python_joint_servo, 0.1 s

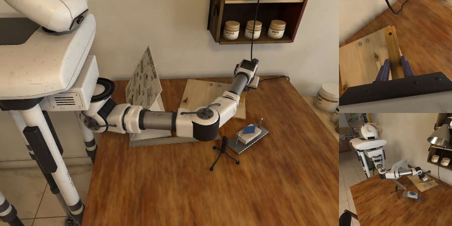R joints 20 93 -86 78 -84 57 -7, 867 318 936, 26 54 -80, 90 -44 0, 31. Torso joints 585. Base. Camera 445 -659 1616, 4 76 -65, 100 -5 0
arm.servo_j([0.351, 1.623, -1.504, 1.365, -1.459, 1.002, -0.121])
arm.gripper.move(0.031)
torso.move(0.585)
base.move(0.000, 0.000, 0.000)

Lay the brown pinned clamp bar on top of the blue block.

arm.servo_j([0.501, 1.648, -1.522, 1.521, -1.508, 0.976, 0.031])
arm.gripper.move(0.000)
